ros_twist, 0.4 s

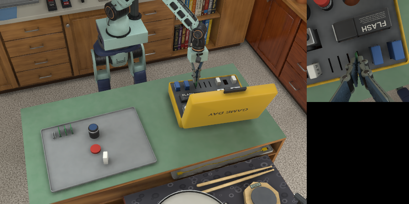R 503 303 1003, 17 -2 -98, -14 -99 0, 2. Base. Camera 1693 -384 2294, -63 24 -74, 33 94 2

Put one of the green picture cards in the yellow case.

twist: {linear: {x: 0.000, y: 0.001, z: -0.023}, angular: {x: 0.00, y: 0.00, z: 0.00}}
gripper: {position: 0.000}
cmd_vel: {linear: {x: 0.000, y: 0.000}, angular: {z: 0.000}}
